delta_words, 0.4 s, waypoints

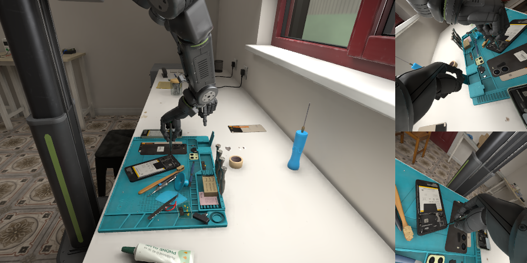R -80 352 643, -2 100 0, -97 -2 26, 3, tips 12 32 105, 20 46 105, 5 47 105, -8 35 52, -18 33 47. L 26 338 781, -6 100 -1, -38 -1 92, 0, tips 28 -65 79, 24 -89 104, 5 -33 54, -8 -32 49, -18 -31 46. Base. Camera 1180, 1 45 89, 100 -2 0

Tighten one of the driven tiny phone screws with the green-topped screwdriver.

R left 1 near 3 tipaway 1 cw 31 close 3t501504499i500498499m500499500r500500500l500500500 L right 0 tipaway 0t500500500i500497498m500500500r500500500l500500500 B500500500
